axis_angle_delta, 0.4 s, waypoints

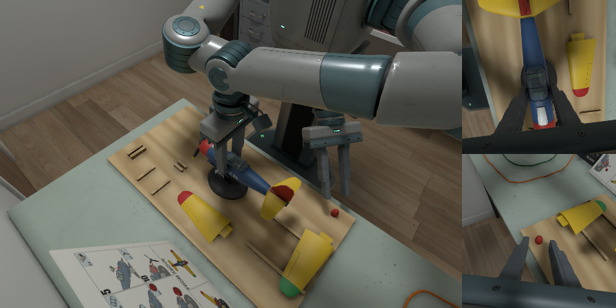R 409 326 860, 42 56 -71, 80 -60 0, 38. L 545 96 909, 0 0 -100, 100 1 0, 42. Base. Camera 833 349 1427, -47 -40 -79, -67 74 2

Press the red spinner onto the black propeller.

right position: 0.4 0.5 -0.6
left position: 0.0 0.1 0.0; rotation: 0.97 -0.25 -0.02 0.2; gripper: 2.7
base: 0.0 0.0 0.0
